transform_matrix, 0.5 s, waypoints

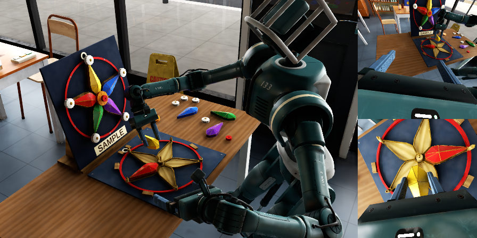R 514 -116 82, -31 39 -87, 78 63 0, 52. L 437 421 289, 50 -79 -36, -87 -48 -13, 110. Base. Camera 470 1161 975, -4 -85 -53, -100 6 -1
right matrix: -0.547 0.778 -0.309 0.514 0.674 0.628 0.389 -0.116 0.496 0.005 -0.868 0.082; gripper: 0.052
left matrix: 0.073 -0.865 0.496 0.437 -0.371 -0.485 -0.792 0.421 0.926 -0.126 -0.356 0.289; gripper: 0.110
base: 0.000 0.000 0.000

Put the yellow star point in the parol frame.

right matrix: -0.711 0.585 -0.391 0.527 0.506 0.811 0.292 -0.085 0.488 0.009 -0.873 0.065; gripper: 0.048
left matrix: 0.072 -0.866 0.495 0.437 -0.370 -0.484 -0.793 0.421 0.926 -0.126 -0.355 0.289
